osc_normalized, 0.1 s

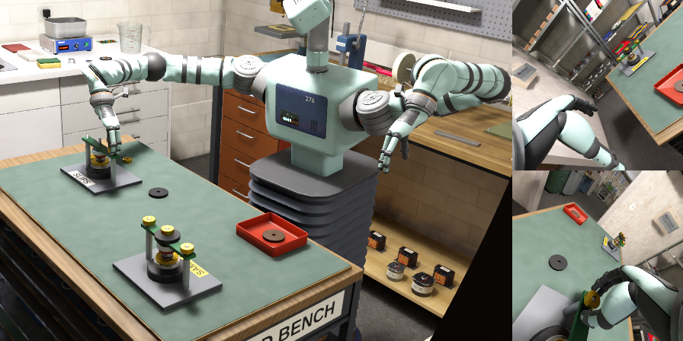R 572 -279 128, 0 0 -100, 41 91 -1, 33, tips 13 16 104, 20 62 105, 5 62 105. L 397 459 282, 0 0 -100, -100 0 0, 81, tips 13 10 103, 18 -89 104, 3 -90 105. Camera 1547 996 767, -72 -57 -40, -64 76 7

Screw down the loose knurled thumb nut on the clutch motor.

[0.002, -0.001, 0.000, 0.002, 0.001, 0.229, 0.24, 0.000, 0.006, 0.000, 0.000, -0.014, 0.000, -0.002, -0.016, 0.000, 0.002, 0.000, 0.000, 0.000, 0.000, 0.000, -1.00, 0.000, 0.000, 0.000, 0.000, 0.000, 0.000, 0.000, 0.000, 0.000]
